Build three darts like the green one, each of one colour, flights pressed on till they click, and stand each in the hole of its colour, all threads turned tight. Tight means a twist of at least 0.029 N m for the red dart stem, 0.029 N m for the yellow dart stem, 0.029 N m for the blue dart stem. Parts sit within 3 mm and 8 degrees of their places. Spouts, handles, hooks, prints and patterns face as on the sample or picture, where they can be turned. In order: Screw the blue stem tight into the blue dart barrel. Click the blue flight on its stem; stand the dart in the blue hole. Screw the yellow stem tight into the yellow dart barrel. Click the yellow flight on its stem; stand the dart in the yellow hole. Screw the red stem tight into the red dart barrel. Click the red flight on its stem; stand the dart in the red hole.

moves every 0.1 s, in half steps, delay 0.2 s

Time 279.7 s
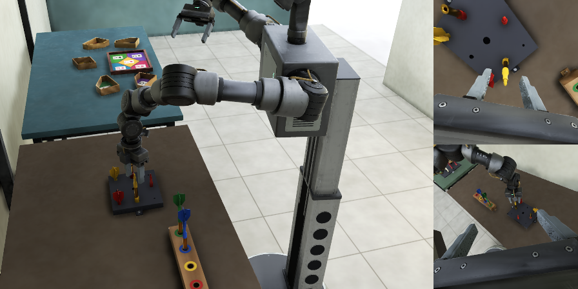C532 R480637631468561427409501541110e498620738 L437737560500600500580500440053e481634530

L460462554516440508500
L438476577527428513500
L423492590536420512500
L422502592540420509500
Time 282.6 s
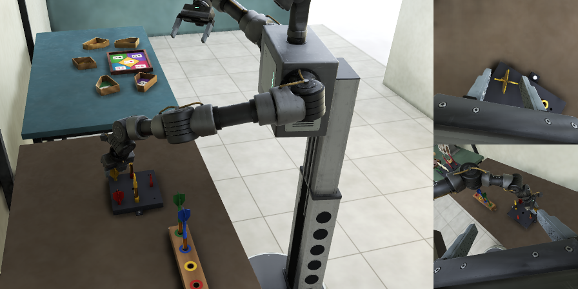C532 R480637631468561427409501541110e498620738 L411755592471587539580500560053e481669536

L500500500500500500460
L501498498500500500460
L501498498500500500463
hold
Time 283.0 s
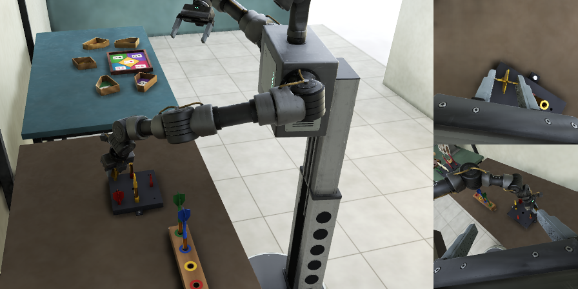C532 R480637631468561427409501541110e498620738 L411755592471587539580500560037e481669536

L500498500
L500484500
L500466500
L501444498498496499500
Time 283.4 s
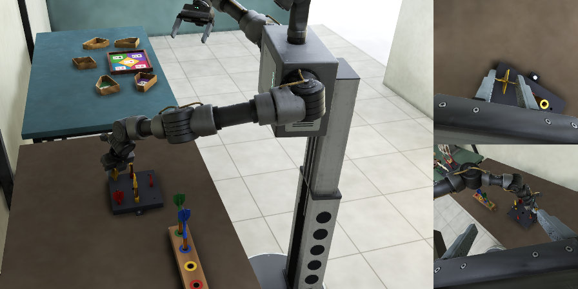C532 R480637631468561427409501541110e498620738 L411754592471587539580500559036e481668536

L505432494498490499500
L509420484497478497500
L515418476497466497500
L521420468495460496500
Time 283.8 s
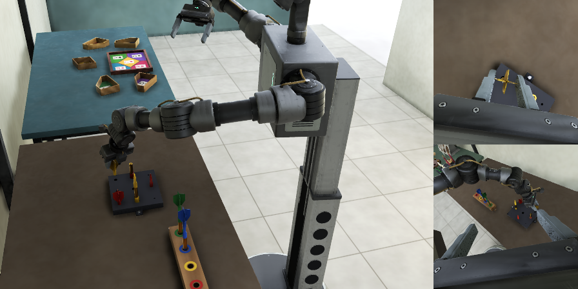C532 R480637631468561427409501541110e498620738 L411744591469588537578501563036e480662533

L532432460497458497500
L538440451496458498500
L546450442497456501500
L556458431499452502500
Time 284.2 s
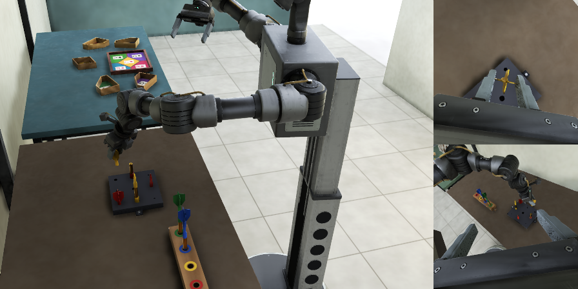C532 R480637631468561427409501541110e498620738 L417728583462589524555501584036e481651521

L565466417501448503500
L565476417503452503500
L560488427503458503500
L548496443504472502500
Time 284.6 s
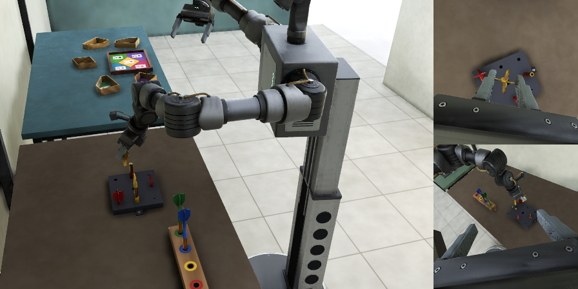C532 R480637631468561427409501541110e498620738 L427721571455588512529502596036e484647511

L533500462502486501500
L517502482
hold
hold
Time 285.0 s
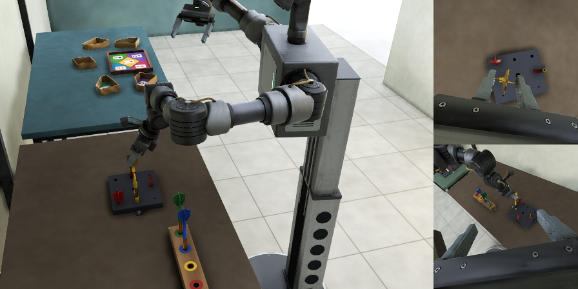C532 R480637631468561427409501541110e498620738 L435720561451587506513500599036e489646501

hold
hold
L498504499500498500500
L498508499
L498512499
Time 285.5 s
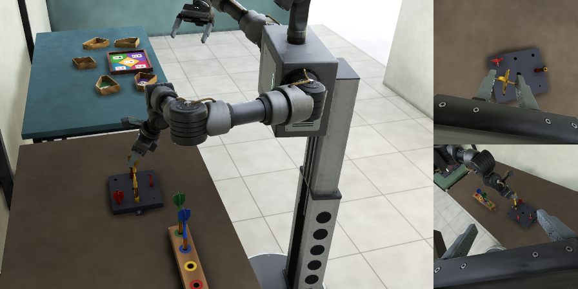C532 R480637631468561427409501541110e498620738 L436720561452587506513500599036e489646501

L499512502
L500514500
L502516501
L501516498
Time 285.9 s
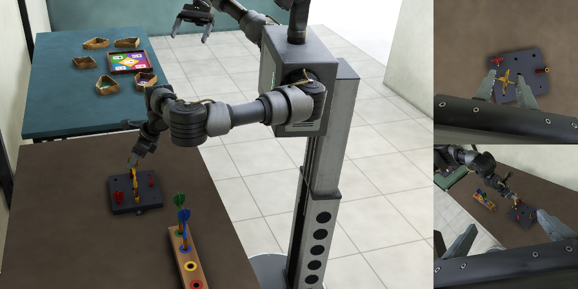C532 R480637631468561427409501541110e498620738 L435722561452587506512500599036e488648501

L501520498499500497500
L499522497
L501526498
L500530496500502496500
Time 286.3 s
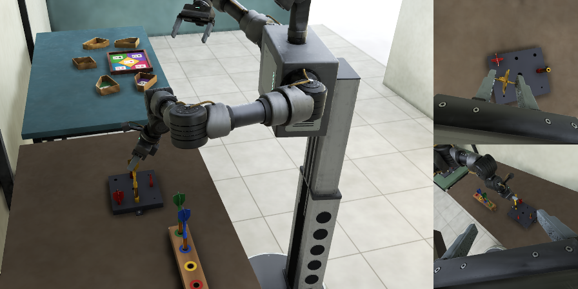C532 R480636631468561427409501541110e498620738 L435724560451587505512500599036e488649501

L500532496
L500530496
L500532496498500495500
hold
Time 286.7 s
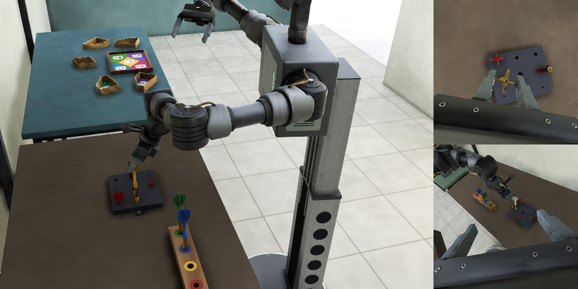C532 R481636631468561427409501541110e498620738 L435726560452587506512500599036e489650501

hold
hold
hold
hold
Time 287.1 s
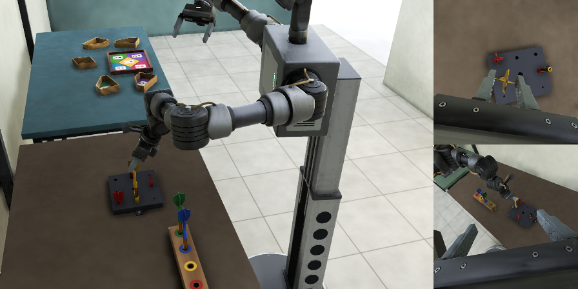C532 R481636632468561427409501541110e498620738 L435726561452587505512500599036e488650501

L499520497499500497500
L500506500500500500500
L500490500
L498474499
L500450500
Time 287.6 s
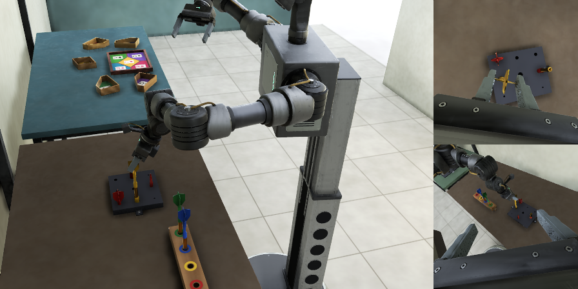C532 R481637631468561427409501541110e498620738 L435726561451587505512501599036e488650501

L502434501e501448503
L504422502e505424504
L502420501e506420505
L500432500e507438503
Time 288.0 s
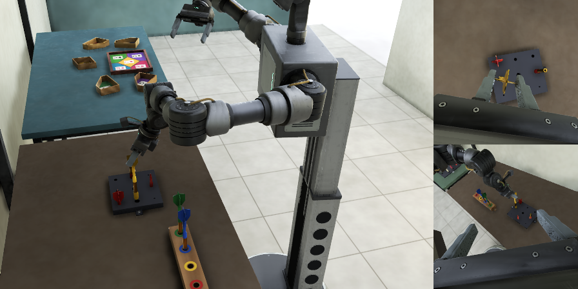C532 R480637631468561427409501541110e498620738 L435718560452587506512500599036e489645501

L498454499e507452503
L498478499e505472504
Le503484503
hold
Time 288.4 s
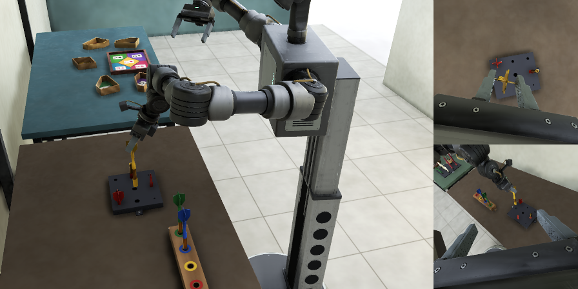C532 R480637631468561427409501541110e498620738 L435704561452587506512500599036e490630502

hold
hold
L510500474
L519500445500498500500
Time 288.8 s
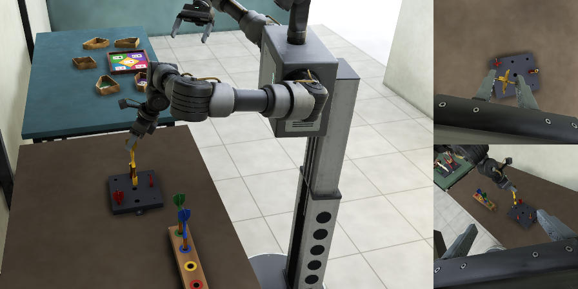C532 R480636631468561427409501541110e498620738 L435704561452587506512500599036e490630502

L531500409501492498500
L540500389503486499500
L547500374501484498500
L549500375501482498500
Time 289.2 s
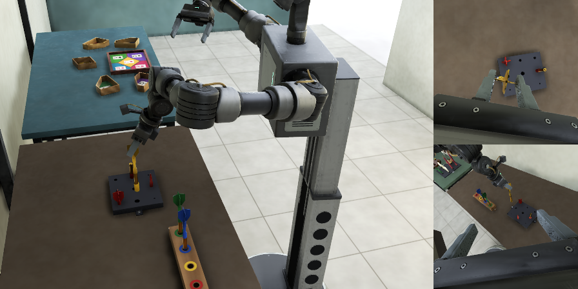C532 R480637631468561427409501541110e498620738 L439704549452588504509500600036e495630494

L550500378498482499500e581486420
L553500379498482499500e587482426
L559498382498482499500e593490428
L565500383498480499500
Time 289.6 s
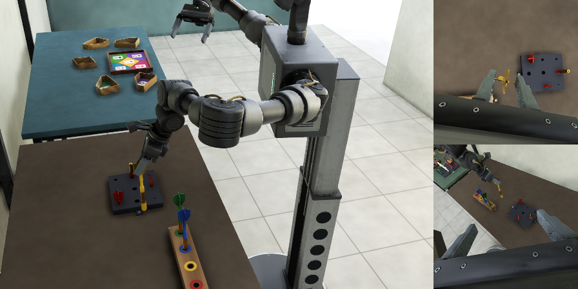C532 R480636631468561427409501541110e498620738 L449704524452588499497500600036e509631476

L572500386498480499500
L580502394498482499500
L588502409500484500500e610518447
L595504423499484502500e610516456
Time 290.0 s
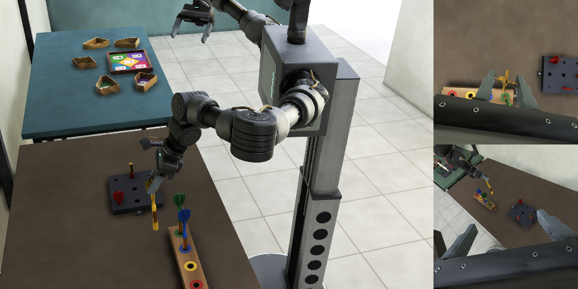C532 R480637631468561427409501541110e498620738 L464704499453588491483500599036e533633459

L598514435499484502500e607526464
L594528444500486500500
L572546458501490498500
L547558471
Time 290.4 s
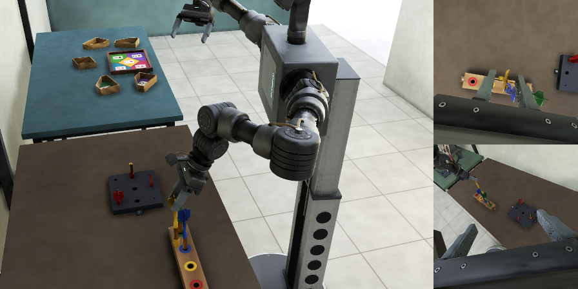C532 R480636631468561427409501541110e498620738 L482706485453587487473500596036e555638451

L520554485500498500500
L507538494
L500518500
hold
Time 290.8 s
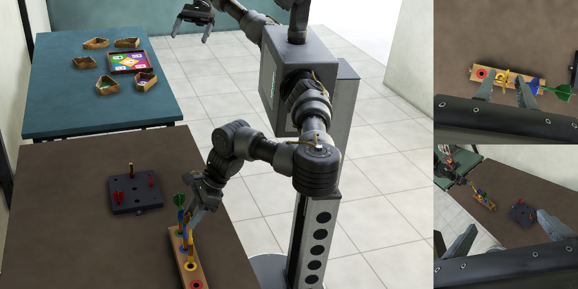C532 R480636631468561427409501541110e498620738 L488716481454587486471500596036e562644449

hold
hold
L500500500
hold
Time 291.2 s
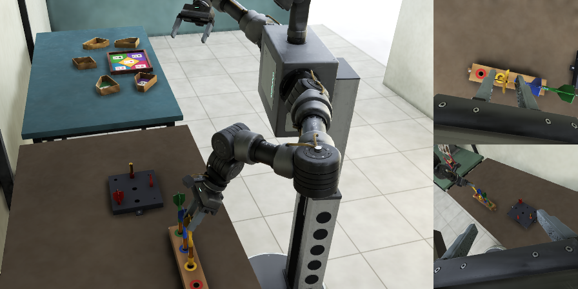C532 R480637631468561427409501541110e498620738 L488717481454587486471500596036e563645449

L497502501
L498504499
L498508499
L500510500
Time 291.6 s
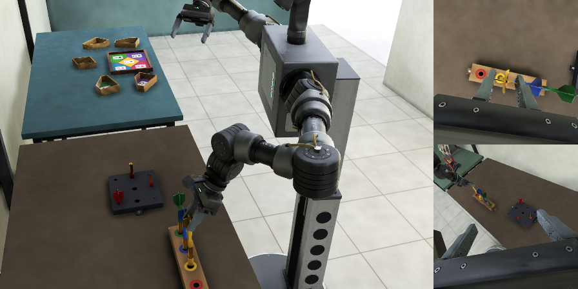C532 R480637631468561427409501541110e498620738 L488718481454587486471500596036e563645449

L500512500
L500512500
L500514500
L500512500
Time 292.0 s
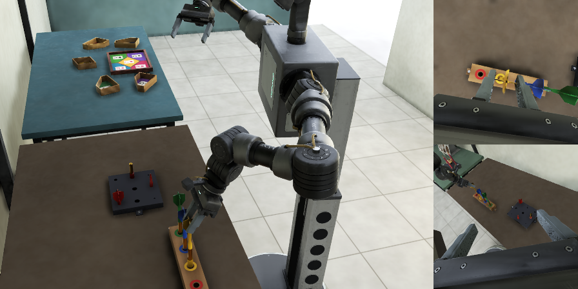C532 R480637631468561427409501541110e498620738 L488720481454587486471500596036e562646449

L502512501
L502512501
L500512500
L500512500
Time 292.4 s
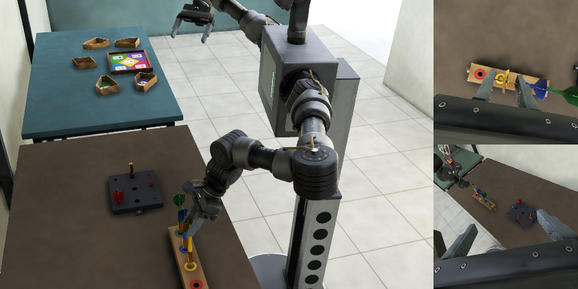C532 R480637631468561427409501541110e498620738 L488722481454587486471500596036e562646449

L500512500
L500512500
L500510500
hold
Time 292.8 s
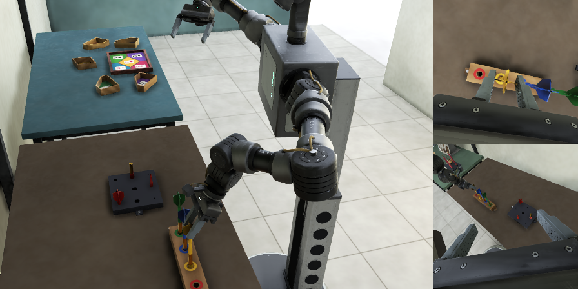C532 R480637631468561427409501541110e498620738 L488725481454587486471500596036e562647449

hold
hold
L500500500500500500517
hold
hold
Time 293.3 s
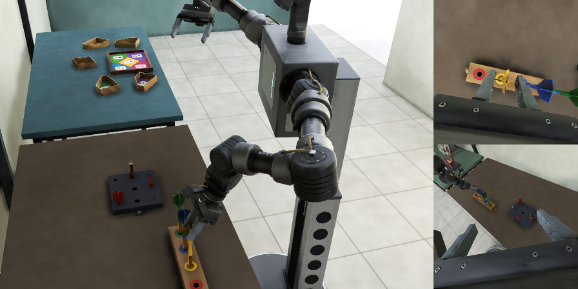C532 R480637631468561427409501541110e498620738 L488726481454587486471500596036e562648449

hold
L502496501
L502480501
L499462502
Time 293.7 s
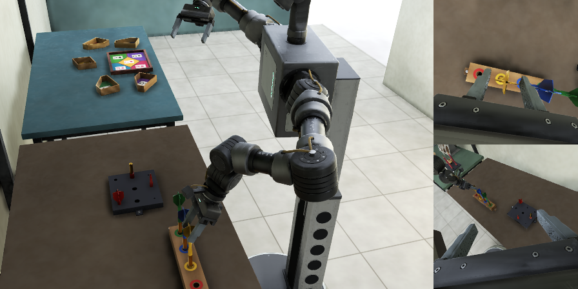C532 R480637631468561427409501541110e498620738 L488726481454587486471500596053e562647449

L497450507
L492450518
L478458547504494500500
L464468578511488501500
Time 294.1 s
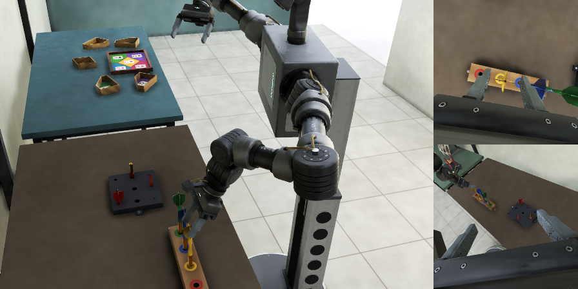C532 R480637631468561427409501541110e498620738 L488720481454587486471500596053e562646449

L451480605524476500500e378450536
L446488623536466499500e375452546
L444492631545458499500e379458557
L447494634548454496500e388466561
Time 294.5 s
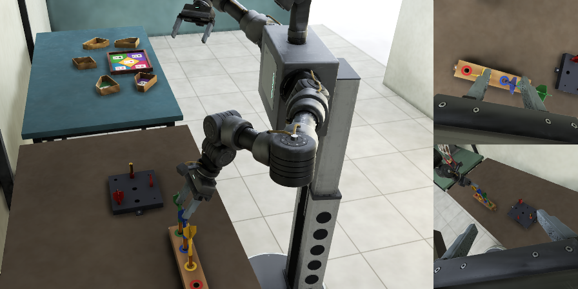C532 R480636631468561427409501541110e498620738 L482713495454588489463492593053e546639453

L447496634549454494500
L446496631547454493500
L444500631541454492500
L443502628535452492500e399490590
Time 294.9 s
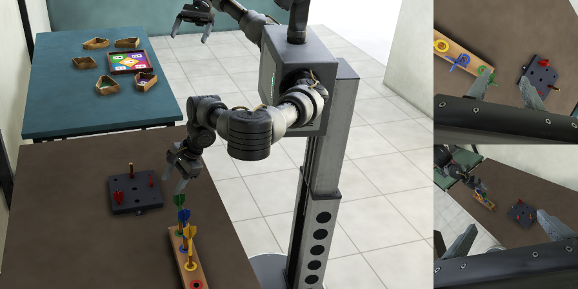C532 R480637631468561427409501541110e498620738 L470712524458591505435466568053e519631468

L444508626527450488500e397488609
L446514627523448484500e400492621
L451526625514448474500e402500640
L454534618507448466500
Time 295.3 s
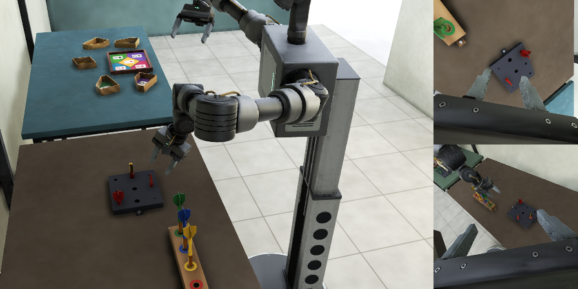C532 R480637631468561427409501541110e498620738 L459713549462592512415460535053e499629489

L459550609502448461500
L466564599501448461500
L473578578499452464500
L480586557496458470500
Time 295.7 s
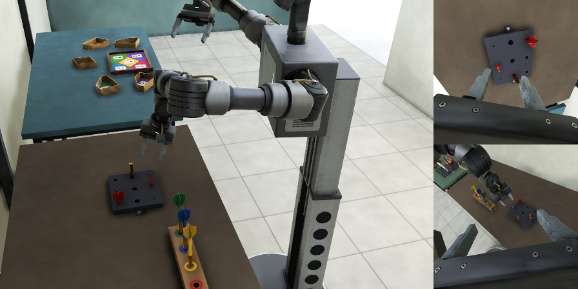C532 R480637631468561427409501541110e498620737 L451721571481598505402481500053e483634518

L489586533496468480500
L495578515496480489500
L498558504500490496500
L500540500
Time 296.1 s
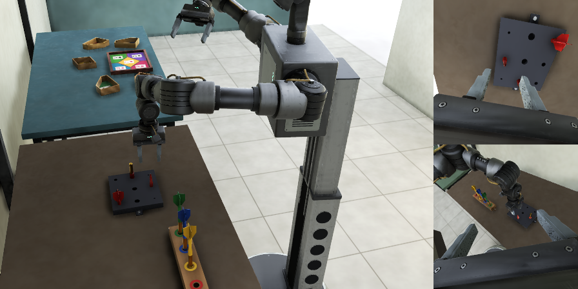C532 R480637631468561427409501541110e498620737 L447735582498600501403498476053e479645533

L499520497500498500500
Le497498505
hold
hold
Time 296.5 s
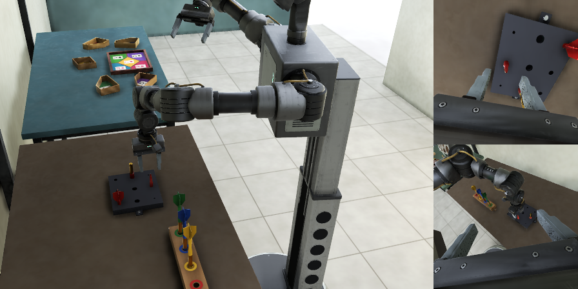C532 R480637631468561427409501541110e498620738 L447744582501600500404501471053e479651537

hold
hold
L501500498
L501500498
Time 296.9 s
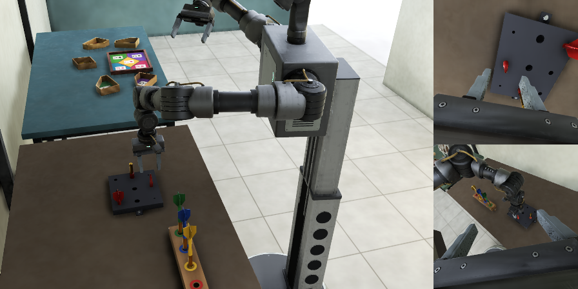C532 R480637631468561427409501541110e498620738 L447744582500600500404500471053e479650537

hold
hold
L503518499500500500474
L503538499
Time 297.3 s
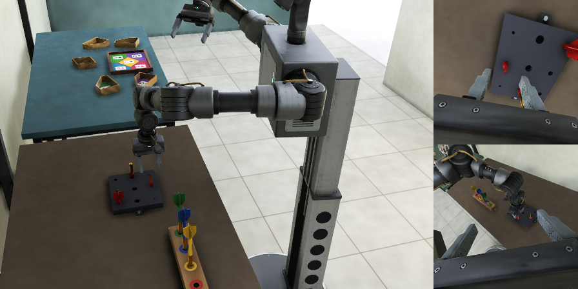C532 R480637631468561427409501541110e498620738 L447744582500600500404500471053e479650537

L503550499
L500546500
L500536500
L500528500
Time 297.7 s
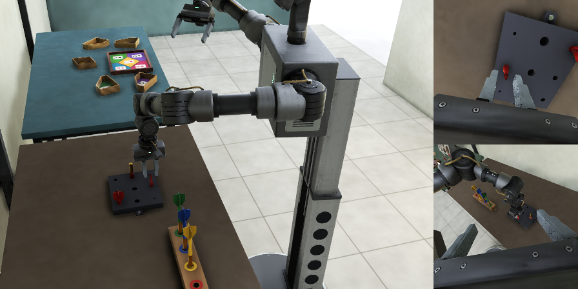C532 R480637631468561427409501541110e498620738 L447752582501600500404501471027e479656538

L500514500
hold
hold
L500500500
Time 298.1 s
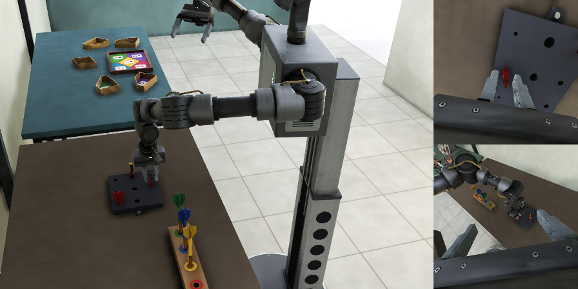C532 R480637631468561427409501541110e498620738 L447756582501600500404500471027e479659538

hold
hold
L501500503
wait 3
L500500500500500500473
